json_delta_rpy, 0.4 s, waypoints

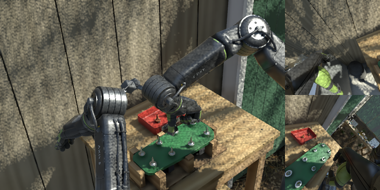R 409 -39 200, -2 0 -100, -14 -99 0, 19, tips 17 23 106, 17 71 108, 6 43 74, -10 40 66, -21 39 59. L 549 203 258, 0 0 -100, -100 0 0, 96, tips 15 12 123, 21 -106 124, 4 -106 125, -13 -107 122, -28 -104 102. Base. Camera 32 691 918, 46 -67 -59, -85 -53 -6

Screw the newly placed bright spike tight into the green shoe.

{"done": true}
